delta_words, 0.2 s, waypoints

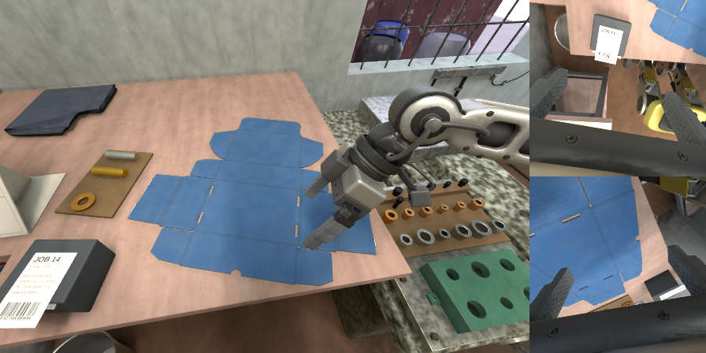R 82 327 202, -50 86 -12, -16 -23 -96, 110. L -355 49 134, 0 100 0, 100 0 0, 110. Base. Head 0 49. Camera 469, 0 75 66, 100 0 0

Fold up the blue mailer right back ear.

R right 45 down 28 away 7 tipaway 6 ccw 5 tipright 10 L right 0 B500500500
